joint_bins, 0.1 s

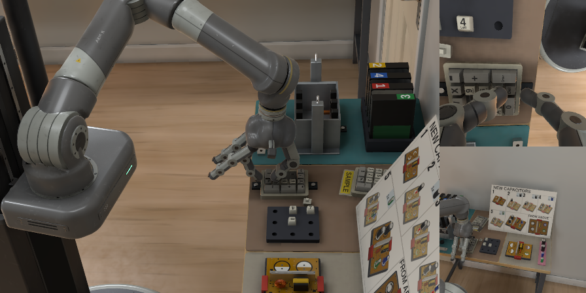R joints -89 68 -84 116 41 95 115, 446 235 49, -9 -2 -100, -97 -22 9, 16, tips 0 -19 174, 30 124 157, 0 20 178, -30 120 161. Torso joints 688. Camera 812 -1008 1180, -28 73 -63, 95 30 -7

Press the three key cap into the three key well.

126 127 123 131 130 125 126 0 128 134 126 128 126 130 128 121 124 128 125 131 128
